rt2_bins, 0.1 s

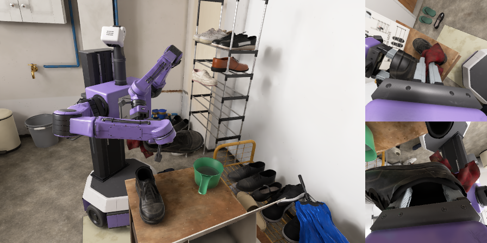R 432 -161 770, -52 57 -64, -73 -69 -1, 77. L 338 -186 781, 40 -45 -80, -81 24 -54, 10. Base. Camera 951 -834 1277, -46 77 -43, 84 54 6

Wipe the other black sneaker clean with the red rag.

0 128 128 128 128 128 128 0 128 128 128 128 128 128 238 128 128 128
